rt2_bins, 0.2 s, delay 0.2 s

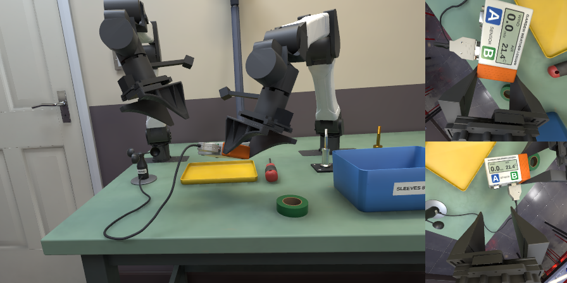R 380 -152 194, 8 34 -94, 60 74 32, 57. L 403 -19 114, 13 -38 -92, -63 68 -37, 66. Camera 945 -21 264, -97 -9 -22, -8 99 -7

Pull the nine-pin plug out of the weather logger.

0 126 145 137 137 135 110 78 125 132 140 126 113 105 49
